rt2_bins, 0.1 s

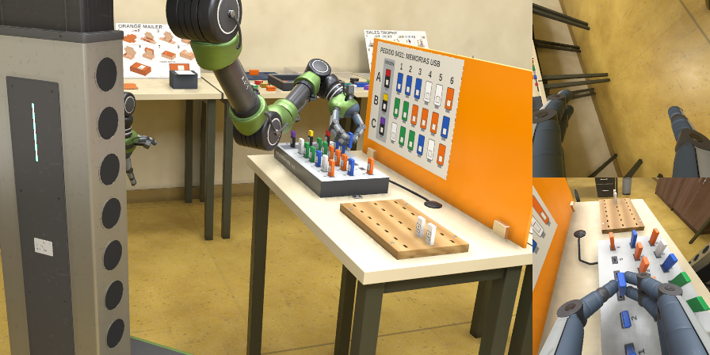R 534 -440 865, -68 -39 -62, -55 83 9, 5, tips 0 -11 145, 12 11 146, -12 11 146. L 510 221 700, 72 0 -69, -69 0 -72, 126, tips 0 75 145, 12 -74 147, -12 -74 147. Base. Camera -1029 -807 1263, 89 34 -31, 38 -93 5

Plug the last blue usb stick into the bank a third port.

0 128 128 128 128 128 128 255 128 128 128 128 128 128 128 128 128 128 128 128 128 128 128 0 128 128 128 128 128 128 128 128 128 128 128 128
